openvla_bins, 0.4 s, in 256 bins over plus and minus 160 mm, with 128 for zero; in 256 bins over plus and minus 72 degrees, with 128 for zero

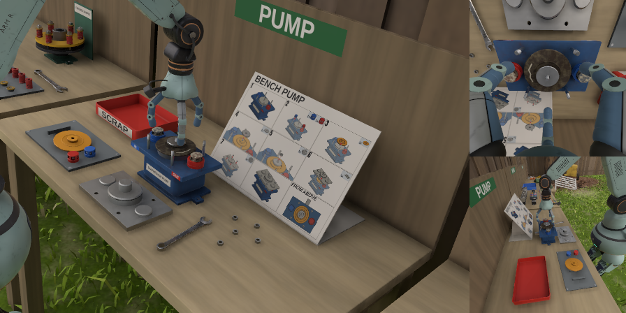R -145 -72 1343, -11 87 48, -23 -49 84, 114, tips 0 -66 146, 55 32 146, -56 33 147. Base. Camera 758, 12 -87 -48

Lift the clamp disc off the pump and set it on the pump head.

127 134 131 128 128 128 150 128 135 128 118 123 128 137 122 128 128 128 128
